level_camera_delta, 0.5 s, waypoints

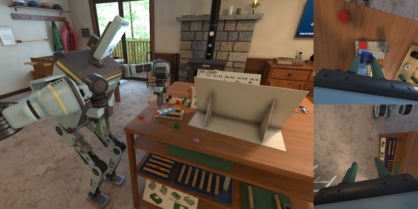R -227 390 568, 0 100 1, 24 -1 97, 50. L 22 446 975, 0 100 0, 42 0 91, 30. Base. Camera 540, 0 43 90, 100 0 0

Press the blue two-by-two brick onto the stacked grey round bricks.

R500499500500500500500 L500506569501480500470
